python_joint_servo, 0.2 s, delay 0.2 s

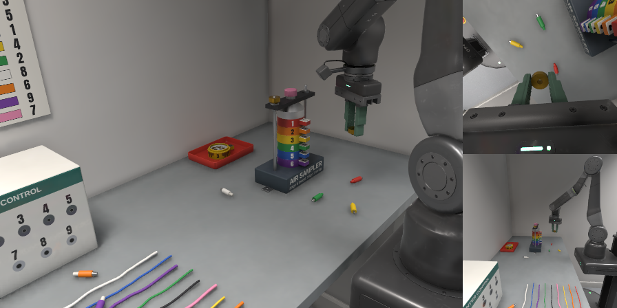R joints 25 18 109 0 52 -87, 347 -204 981, 0 0 -100, 89 -45 1, 27. Torso joints 459. Base. Camera -73 635 1323, 65 -65 -40, -72 -69 -5
arm.servo_j([0.430, 0.322, 1.901, -0.003, 0.912, -1.527])
arm.gripper.move(0.027)
torso.move(0.459)
base.move(0.000, 0.000, 0.000)

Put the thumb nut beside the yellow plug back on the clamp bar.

arm.servo_j([0.418, 0.241, 1.654, -0.001, 1.246, -2.186])
arm.gripper.move(0.000)
